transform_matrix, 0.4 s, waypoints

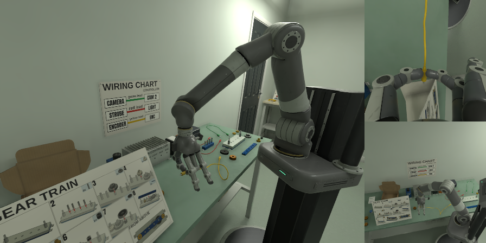R 532 -33 130, -5 6 -100, -45 89 8, 4, tips 0 -16 157, 30 108 170, 0 11 160, -30 94 177. Base. Camera 703 565 563, -23 -92 -31, -97 23 3
matrix: -0.892 -0.450 -0.050 0.532 -0.453 0.890 0.062 -0.033 0.017 0.078 -0.997 0.130; gripper: 0.004; thumb: 0.000 -0.016 0.157; index: 0.030 0.108 0.170; middle: 0.000 0.011 0.160; ring: -0.030 0.094 0.177
base: 0.000 0.000 0.000

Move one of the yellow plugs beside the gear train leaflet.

matrix: -0.807 -0.585 -0.074 0.567 -0.590 0.802 0.091 0.010 0.006 0.117 -0.993 0.051; gripper: 0.000; thumb: 0.000 -0.004 0.150; middle: 0.000 -0.009 0.148
